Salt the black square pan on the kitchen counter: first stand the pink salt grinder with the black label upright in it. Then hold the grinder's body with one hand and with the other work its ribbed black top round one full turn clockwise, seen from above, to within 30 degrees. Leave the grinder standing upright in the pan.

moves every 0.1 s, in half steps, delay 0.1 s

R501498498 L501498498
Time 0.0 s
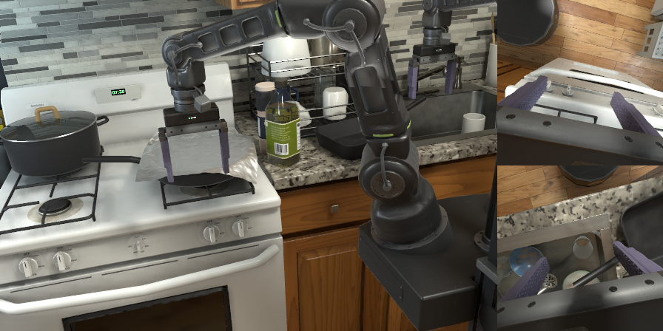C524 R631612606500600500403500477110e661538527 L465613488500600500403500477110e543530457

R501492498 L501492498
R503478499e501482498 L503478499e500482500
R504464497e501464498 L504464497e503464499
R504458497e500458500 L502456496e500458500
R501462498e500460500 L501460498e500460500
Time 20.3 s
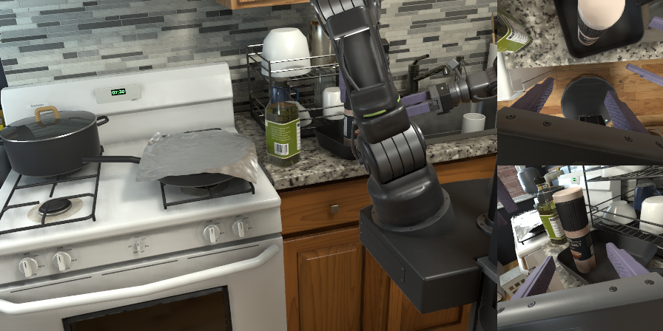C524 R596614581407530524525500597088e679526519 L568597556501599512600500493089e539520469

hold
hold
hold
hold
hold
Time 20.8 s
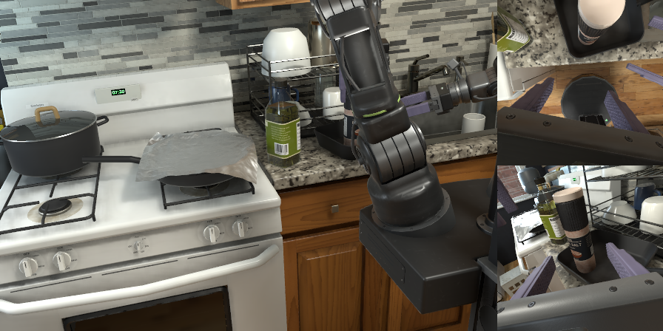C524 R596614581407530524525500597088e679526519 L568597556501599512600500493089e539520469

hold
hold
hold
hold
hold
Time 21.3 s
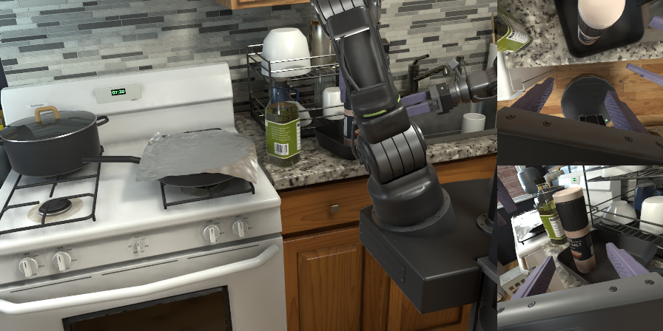C524 R596614581407530524525500597088e679526519 L568597556501599512600500493089e539520469

done
